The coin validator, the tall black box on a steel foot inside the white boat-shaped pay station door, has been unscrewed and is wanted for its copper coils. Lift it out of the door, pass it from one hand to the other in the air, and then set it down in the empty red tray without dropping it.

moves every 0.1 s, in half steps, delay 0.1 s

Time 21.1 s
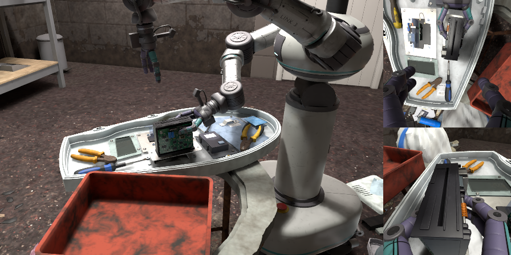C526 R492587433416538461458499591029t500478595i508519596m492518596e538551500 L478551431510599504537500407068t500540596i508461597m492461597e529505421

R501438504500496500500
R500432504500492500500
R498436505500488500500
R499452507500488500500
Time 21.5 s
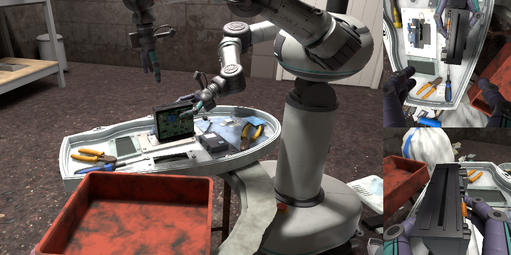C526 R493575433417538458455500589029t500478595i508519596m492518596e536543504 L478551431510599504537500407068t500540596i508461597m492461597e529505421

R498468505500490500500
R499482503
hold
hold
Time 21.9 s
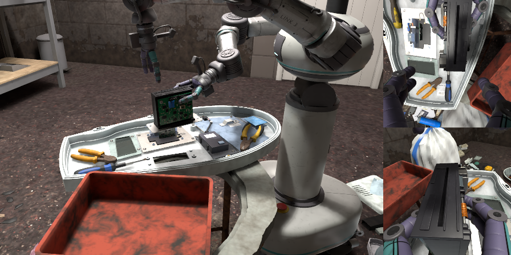C526 R492568434421538453449500586029t500478595i508519596m492518596e534538508 L478551431510599504537500407068t500540596i508461597m492461597e529505421

hold
hold
hold
hold
hold
hold
hold
hold
hold
hold
hold
hold
hold
hold
Rt500533482
hold
hold
hold
hold
hold
hold
hold
hold
hold
Ri500469483
hold
hold
hold
hold
hold
hold
hold
hold
hold
hold
Rm500469483
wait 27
Ri500469482
hold
hold
hold
hold
hold
hold
hold
L506508498502498499500
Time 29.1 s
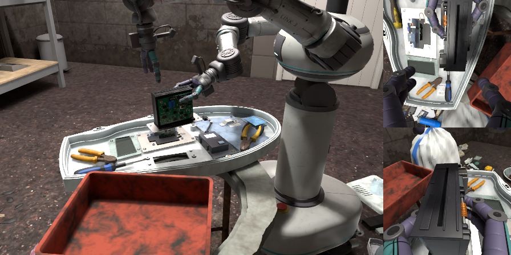C526 R492568434421538453449500586029t500478595i508519596m492518596e534538508 L478551431510599504537500407068t500540596i508461597m492461597e529505421

L510520494503496497500
L513534490502492495500
Rt500533483 L516544491502492495500
L514548497503494497500
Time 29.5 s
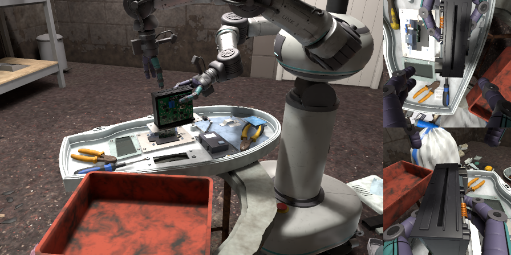C526 R492568434421538453449500586029t500478595i508519596m492518596e534538508 L480556430512599506540500409068t500540596i508461597m492461597e529505418

L511548500
Rt500534482 L507546501
L505542502
L505534502
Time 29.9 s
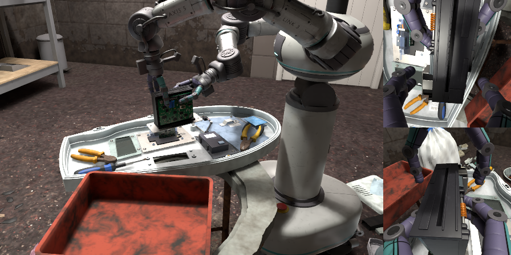C526 R492568434421538453449500586029t500478595i508519596m492518596e534538508 L482566429514599507543501410068t500540596i508461597m492461597e528507416

L505524502
L503512501
hold
hold
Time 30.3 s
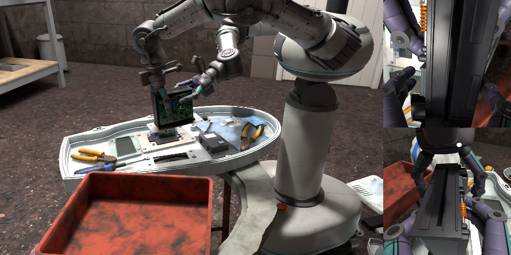C526 R492568434421538453449500586029t500478595i508519596m492518596e534538508 L483572430514599507543501410068t500540596i508461597m492461597e528509416

Lt500497500i500502500m500502500
Lt500493500i500506500m500506500
Lt500494500
Lt500497500i500506500m500506500
Lt500499500i500506500m500506500
Lt500499500i500506500m500506500
Lt500498500i500506500m500506500
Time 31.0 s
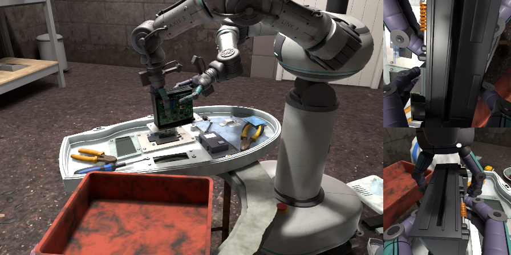C526 R492568434421538453449500586029t500478595i508519596m492518596e534538508 L483572430513599507543501410055t500534596i508468596m492468596e528509416

Lt500497500i500505500m500505500
Lt500496500i500505500m500505500
Lt500496500i500505500m500505500
Lt500496500i500505500m500505500
Lt500496500i500505500m500505500
Lt500495500i500505500m500499500
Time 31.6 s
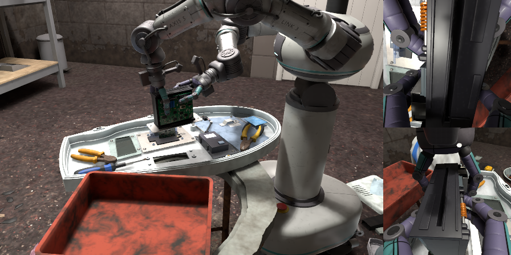C526 R492568434421538453449500586029t500478595i508519596m492518596e534538508 L483572430513599507543501410040t500529596i508477597m492477597e528509416

Lt500495500i500499500m500499500
Lt500495500
Lt500495500i500499500
Lt500499500i500501500m500501500
Lt500490498i500510499m500509499
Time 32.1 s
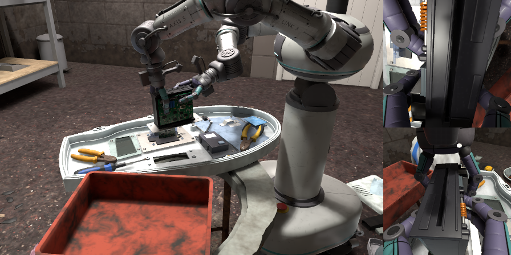C526 R492568434421538453449500586029t500478595i508519596m492518596e534538508 L483572430514599507543501410036t500523596i508476597m492475597e528509416

Lt500477491i500520494m500520494
Lt500467481i500529488m500529489
Lt500466478i500528487m500530487
Lt500465477i500527488m500531487
Lt500465478i500527488
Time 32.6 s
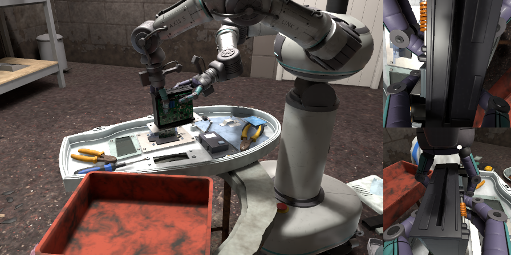C526 R492568434421538453449500586029t500478595i508519596m492518596e534538508 L483572430514599507543501410030t500521595i508481596m492478596e528509416

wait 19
Lm500531486
hold
hold
hold
hold
hold
hold
hold
hold
hold
hold
hold
hold
hold
hold
hold
hold
hold
Rt500526490i500477489m500477490
Rt500508498i500492498m500493498
Rt500499500i500501500m500500501
Rm500501500
hold
Rt500500499i500501500m500500499
Rt500497500i500503500m500502500
Rt500493500i500508500m500509500
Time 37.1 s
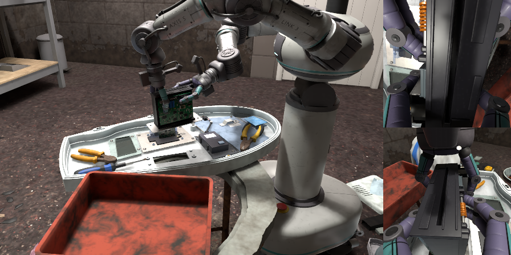C526 R492568434421538453449500586034t500475595i508521596m492521596e534538508 L483572430513599507543501410030t500521595i508481596m492478596e528509416

Rt500489501i500511500m500512500
Rt500492500
Rt500497500i500506500m500506500
hold
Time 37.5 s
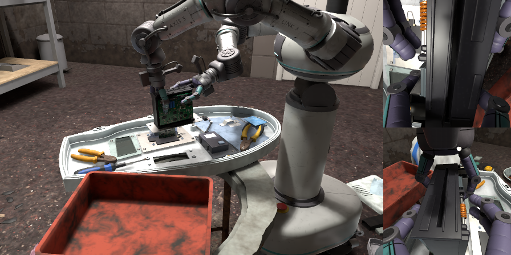C526 R492568434420538453449500586053t500466596i508530597m492530597e534538508 L483572430513599507543501410030t500521595i508481596m492478596e528509416

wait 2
R503498501
R514494507
R526488516
R541480527500498500500e495492536
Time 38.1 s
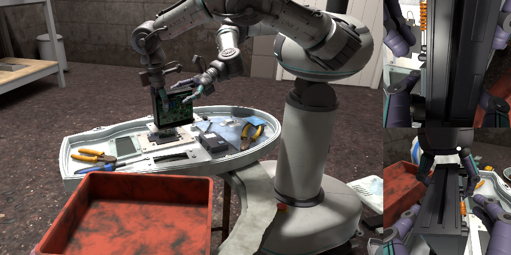C526 R494567435421538453449500586056t500466596i508533597m492533597e534536510 L483572430513599507543501410030t500521595i508481596m492478596e528509416

R550478534503494501500
R545486538510486503500
R535498538515478505500 L502498499
R525504535517472506500 L502498495500492500500
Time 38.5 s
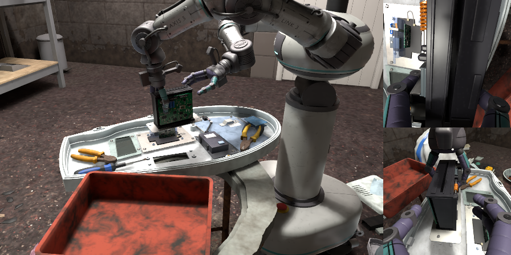C526 R503564442423539450444496583056t500466596i508533597m492533597e533534517 L483572430513599507543501410030t500521595i508481596m492478596e527508416

R518508534519470505500 L501498487502486499500
R513512532521470504500 L501496482502482499500
R510512530522470506500t500503500i500497500m500498500 L501496480500478500500
R510512530522470506500t500506500i500495500m500495500 L502496478500474500500
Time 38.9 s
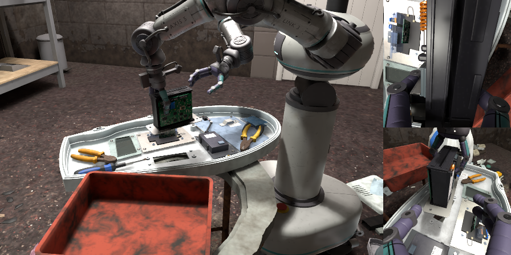C526 R507566449433544440428483567056t500466596i508533597m492533597e534529527 L483572427513599509551501414030t500521595i508481596m492478596e528508414

R510512530521468504500i500495500m500495500 L502498473502470499500
R510512530521468504500i500495500m500495500 L503498469502466499500
R510512530519470505500i500495500m500495500 L503496469502466499500
R510512530519470505500 L503496469502466499500
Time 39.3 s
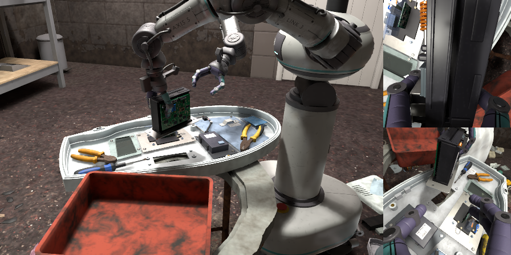C526 R510568456446552433416470545045t500472596i508528597m492528597e536522534 L483572422510599512569502427030t500521595i508481596m492478596e529507411

R510512530522470506500i500499500m500499500 L501498471500466500500
R512512530522470506500t500510499i500493499m500493499 L501498471500468500500
R512512530521470504500t500502500i500499500m500499500 L503496469502468499500
R509512529521468504500t500506500i500496500m500495500 L503496469502466499500
